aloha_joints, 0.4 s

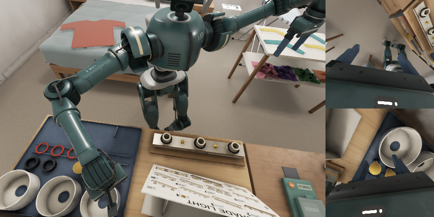R joints 77 71 -77 84 -95 90 0, 463 -475 112, 0 -1 -100, 20 -98 1, 68. L joints 149 63 -112 102 -57 115 -138, 350 332 401, 0 0 -100, 0 -100 0, 110. Torso joints 438. Base. Camera 609 -397 736, -50 31 -81, 45 89 7
[2.593, 1.097, -1.950, 1.782, -1.003, 2.003, -2.417, 1.00, 1.338, 1.245, -1.339, 1.463, -1.653, 1.577, 0.008, 0.62, 0.438, 0.000, 0.000, 0.000]

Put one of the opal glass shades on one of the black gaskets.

[2.593, 1.096, -1.950, 1.781, -1.003, 2.003, -2.417, 1.00, 1.305, 1.238, -1.348, 1.452, -1.661, 1.535, 0.005, 0.27, 0.438, 0.000, 0.000, 0.000]
